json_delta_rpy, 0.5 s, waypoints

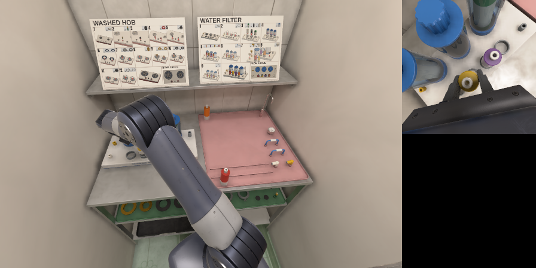R 643 161 145, 28 -31 -91, -73 -68 0, 39. Base. Camera 16 120 738, 64 -30 -70, -43 -90 0

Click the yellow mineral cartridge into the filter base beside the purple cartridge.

{"arm": {"position": {"x": 0.3, "y": -1.6, "z": -1.5}, "rotation": {"roll": 0.1, "pitch": -0.1, "yaw": 0.1}, "grip": 0.26}, "base": {"forward": -0.1, "left": -0.2, "turn_left": 0.0}}
